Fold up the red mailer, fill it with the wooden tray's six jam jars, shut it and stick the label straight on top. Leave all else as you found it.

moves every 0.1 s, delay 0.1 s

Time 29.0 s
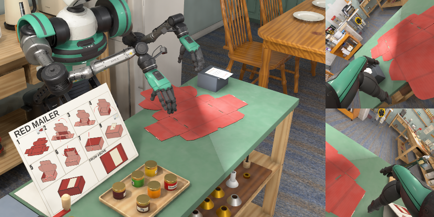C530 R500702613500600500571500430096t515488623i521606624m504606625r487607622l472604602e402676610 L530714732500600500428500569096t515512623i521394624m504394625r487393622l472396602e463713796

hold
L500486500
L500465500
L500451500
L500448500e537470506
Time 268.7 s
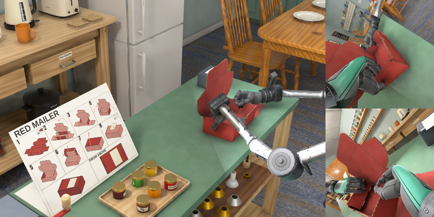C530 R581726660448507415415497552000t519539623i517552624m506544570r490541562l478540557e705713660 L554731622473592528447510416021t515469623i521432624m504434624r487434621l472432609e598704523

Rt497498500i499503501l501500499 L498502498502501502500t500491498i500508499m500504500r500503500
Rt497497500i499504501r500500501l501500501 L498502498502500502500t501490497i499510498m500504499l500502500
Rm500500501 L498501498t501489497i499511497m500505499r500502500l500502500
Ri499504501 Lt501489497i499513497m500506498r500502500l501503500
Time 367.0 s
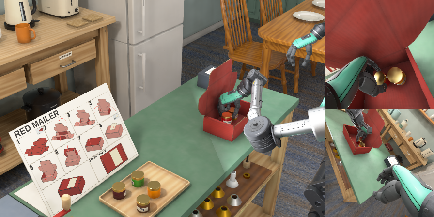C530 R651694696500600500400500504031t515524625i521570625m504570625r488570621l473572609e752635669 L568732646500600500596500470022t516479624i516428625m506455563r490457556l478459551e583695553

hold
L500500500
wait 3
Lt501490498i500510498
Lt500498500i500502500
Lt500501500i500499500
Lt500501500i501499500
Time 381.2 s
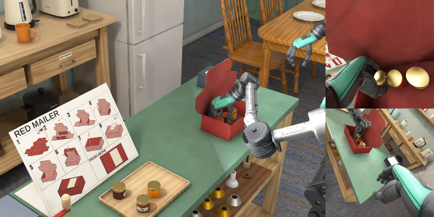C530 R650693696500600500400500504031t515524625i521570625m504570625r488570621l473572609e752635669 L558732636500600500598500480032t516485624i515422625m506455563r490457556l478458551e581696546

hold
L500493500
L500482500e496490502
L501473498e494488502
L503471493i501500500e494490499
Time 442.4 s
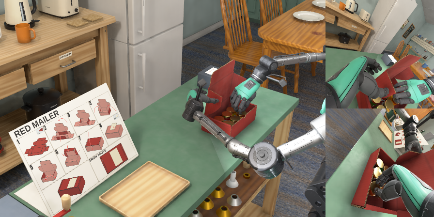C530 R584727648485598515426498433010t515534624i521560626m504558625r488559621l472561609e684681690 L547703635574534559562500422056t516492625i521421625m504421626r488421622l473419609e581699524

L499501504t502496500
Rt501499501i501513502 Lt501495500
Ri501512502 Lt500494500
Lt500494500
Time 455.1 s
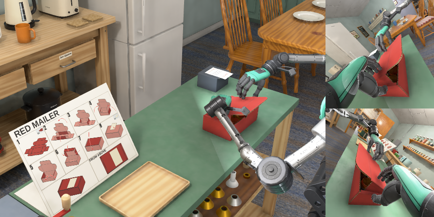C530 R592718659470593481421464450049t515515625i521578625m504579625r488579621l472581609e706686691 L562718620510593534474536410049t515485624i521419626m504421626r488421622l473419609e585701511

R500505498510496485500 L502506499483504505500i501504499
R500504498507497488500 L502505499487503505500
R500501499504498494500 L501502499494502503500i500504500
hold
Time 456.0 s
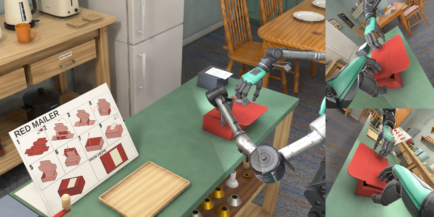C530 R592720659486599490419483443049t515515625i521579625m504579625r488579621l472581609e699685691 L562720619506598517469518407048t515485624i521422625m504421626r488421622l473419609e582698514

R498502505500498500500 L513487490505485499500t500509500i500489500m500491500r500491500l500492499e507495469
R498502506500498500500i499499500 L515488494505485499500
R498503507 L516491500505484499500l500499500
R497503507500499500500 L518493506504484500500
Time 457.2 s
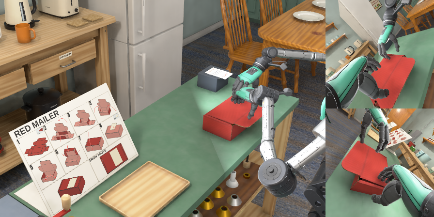C530 R590722664486598489422483440049t515515625i521579625m504579625r488579621l472581609e696686691 L583713627488594532534535412067t515494624i521412625m504412625r488412622l472410609e590708511

L504508503502493501500
hold
hold
Ri500499500
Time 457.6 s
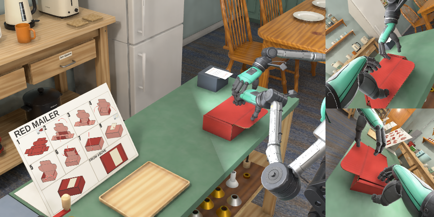C530 R589722664486598489422483440048t515515625i520578625m504579625r488579621l472581609e696686690 L585715628484593534540537416067t515494624i521412625m504412625r488412622l472410609e593711512

hold
L499500500
Ri501500500m499500500
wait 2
R500503500 L500504501503499501500
L501507501505498502500
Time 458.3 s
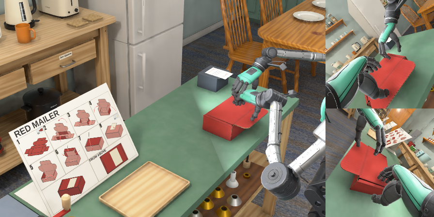C530 R589722665486598489422483440049t515515625i521578625m504579625r488579621l472581609e696686690 L584716628483592535541539417067t515494624i521412625m504412625r488412622l472410609e593711512

L502508500506497503500
R501503500m500500501 L502508500506497503500
L502509501506497503500
R500504500 L502509501506497503500t502500500
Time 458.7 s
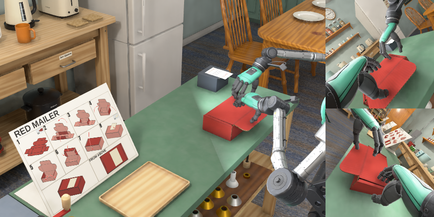C530 R589722664486598489422482440049t515515625i521578625m503579625r488579621l472581609e696686690 L585718628477588542542547423067t513494624i521412625m504412625r488412622l472410609e598714508

Ri500500501 L501509502506497503500
Rm501500501 L501509503507497503500t505501501
L500508503507497504500
Ri499501500m501500500 L500508503507497504500t506501501
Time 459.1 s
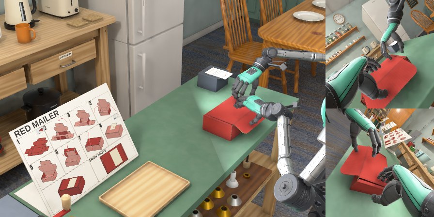C530 R589722665486598489422482440048t515515625i521578626m504579626r488579621l472581609e696686690 L585720629471583548542556429067t512494624i521412625m504412625r488412622l472410609e604718506

L500508503508497504500t506501500
L500507503507497503500t506500500
L499505503505498502500t505500500
hold
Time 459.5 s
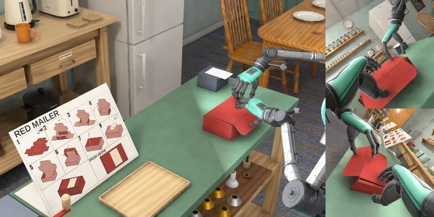C530 R589722664486598489422482440049t515515625i521578626m504579625r488579621l472581609e696686690 L585722629465577553542564435069t515496624i521412625m504412625r488412622l472410609e610721505

Ri500501500
Lt503498500
R500503500t500503500i500497500m500497500r500497500l500498500
R500494500t500509500i500491500m500491500r500492500l500493500 L499503502501499500500
R498485501501499499500t500512500i500487500m500488500r500488500l500489500 L499503503501499501500
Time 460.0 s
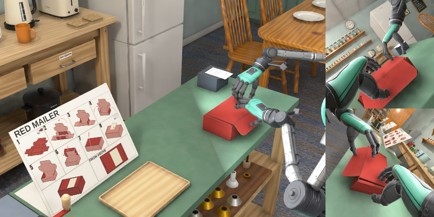C530 R590721664486598489422483440042t516518625i521575626m504576626r488576622l472578610e696686691 L585722630465577554542564436069t516496624i521412625m504412625r488412622l472410609e611721505

R487481504502497498500t499512500i500487500m500488500r500488500l500489500 L500503503502499501500t502497501
R476485507503495495500t500511500i500494500m500489500r500489500l500489500 L500503503502499501500
R470491507504494494500t500504500i500493500m500494500r500495500l500495500e456490494 Lt500499501e502501501
R468495507505493495500t500504500m500496500r500496500l500495500 L499502503502499501500t499500500
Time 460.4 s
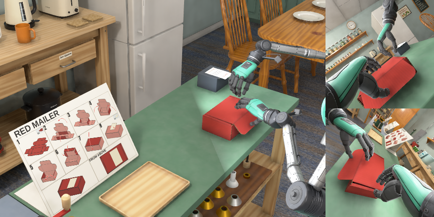C530 R581715667492599492425489435016t515531625i521563626m504562626r488562622l472565610e683683689 L586722630464576554542565437066t517493625i521412625m504412625r488412622l472410609e612722505

R468499507505493496500t500503499i500497499m500499499
R469503506504493496500t500509497i500495498m500497499 L500502503
R471509504504494497500t500502500i500500499m500499500 L500503503501499501500t500499500
R473513501503495498500i500501501 L500503502502499501500
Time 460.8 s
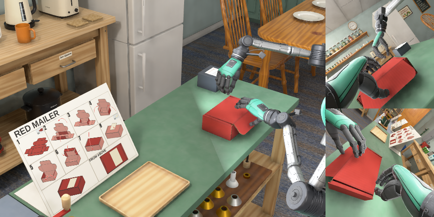C530 R569716669499600498432498427006t515537623i521557624m504559625r488560622l472562610e665679682 L586722631462574555542567439067t515494625i521412625m504412625r488412622l472410609e613723506

R480519499502497499500i500502501 L500503502502499501500
R487522496502498499500 Lt500501500
R493524495 L500502503501499501500
R496522494 L500502503502499501500
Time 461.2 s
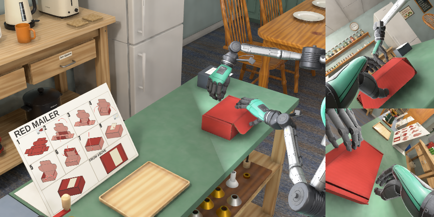C530 R562726667501600500434501425010t515534625i521559625m504559625r488560622l472562610e657680676 L586723632460573556542569441067t514494624i521412625m504412625r488412622l472410609e615724506

R500518494500500501500 L500503503502499501500t501501500
R502512494 L500503503t502501500
R504507496 L500502503501499501500t503501500
R506506495 L500502503502499501500
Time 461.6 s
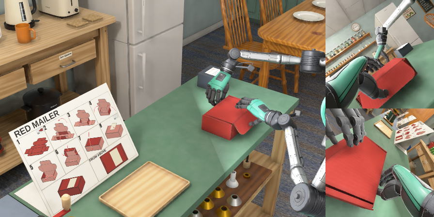C530 R562730666500600500434500425009t515534625i520558625m504560625r488560622l472562610e658683676 L586723632459572556542570442068t513495624i521412625m504412625r488412622l472410609e617725507

Lt504499501
R504505496i501502501
Rt501499500 Lt504497501
Ri502502501 Lt505497500
L499502502
R502502498i502503500 L498503506501499501500t505496500
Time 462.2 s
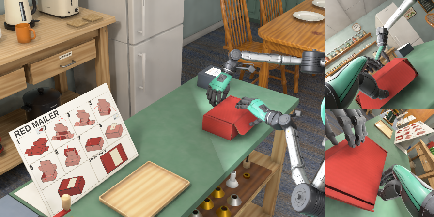C530 R563730665500600500434500425010t515534624i521558625m504560625r488560622l472562610e659684676 L586723632458571556542570443070t514497624i521412625m504412625r488412622l472410609e617725507

R501501498 L497504511502498501500
R501501498 L496503512502498501500
R501501498i501504501 L495500511t505493501
R501501498 L493495510500499499500t506491501
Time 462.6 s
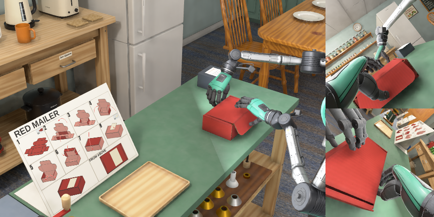C530 R563730666500600500434500425010t515534624i521558625m504560625r488560622l472562610e658684676 L586723635457571556543570444074t513501624i521412625m504412625r488412622l472410609e618727511

L492490509498500498500t507488501
L491486509497500498500t505486501
L492484507496500497500t501485501e482495515
Ri501503501 L495489504t499486500e487496510
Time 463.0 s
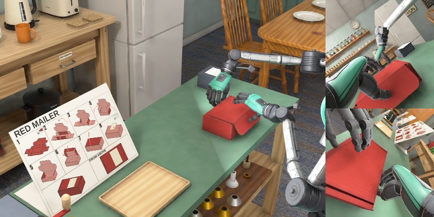C530 R563730666500600500434500425011t515534624i521559625m504560625r488560622l472562610e658684676 L583719638460576552546565440071t520498624i521412625m504412625r488412622l472410609e612725517

Lt497488500
Lt496490500
Lt495492500
Lt495494500
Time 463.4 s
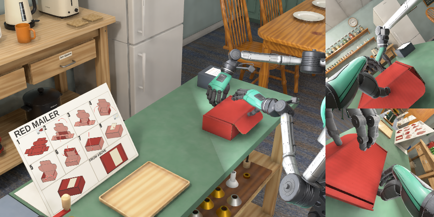C530 R563730666500600500434500425011t515534624i521560626m504560625r488560622l472562610e658684676 L583716638461577551547564439064t519491625i521412625m504412625r488412622l472410609e610725518

Lt494495500
L497501501t494497500
L498501500t494498500
R500501498 L505498495501497502500t494499499
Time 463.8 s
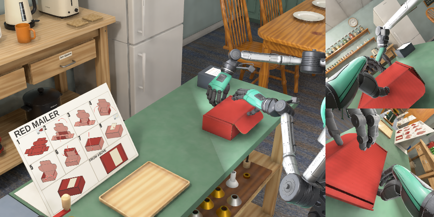C530 R563730666500600500434500425011t515534624i521560626m504560625r488560622l472562610e658684676 L583716638461577551547564439063t518490625i521412625m504412625r488412622l472410609e611725518

R499500499 L516496489503495503500t494500499
L528504480507496505500t497502499
Ri500500501 L534518473509498508500t499503500e537503460
Ri500499500 L526529479509499508500t500504500e532499461
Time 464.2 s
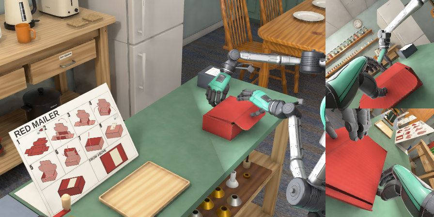C530 R562731666500600500434500424012t515534624i522562626m504560625r488560622l472562610e658684675 L591717632454571553547570446062t512489624i521412625m504412625r488411622l472410609e622728509

L512534491509500507500t501505501e523498476
Ri500498499 L498526502506500505500t503504500
Ri499499499 L491514508503500502500t503502500
L487504510502500501500
